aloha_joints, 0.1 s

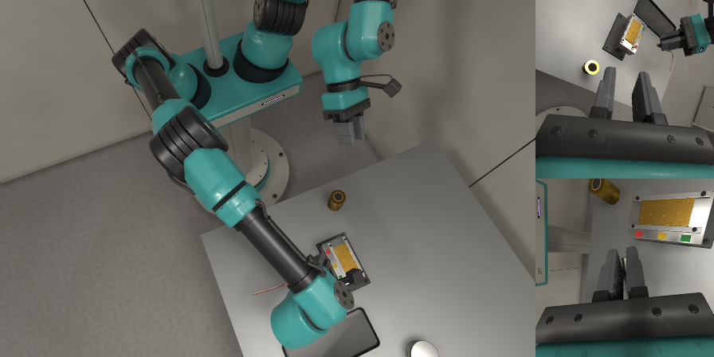R joints -10 62 51 24 91 95, 711 -45 958, -45 59 -67, 89 24 -39, 8. L joints -18 11 119 109 -21 92, 524 119 1113, 72 -12 -69, 21 -91 37, 23. Camera 791 -212 1783, -36 17 -92, 45 89 -1
[-0.314, 0.185, 2.076, 1.907, -0.370, 1.614, 0.24, -0.180, 1.076, 0.898, 0.415, 1.596, 1.658, 0.09]

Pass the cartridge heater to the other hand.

[-0.346, 0.246, 2.030, 1.915, -0.369, 1.783, 0.24, -0.179, 1.068, 0.881, 0.463, 1.622, 1.822, 0.00]
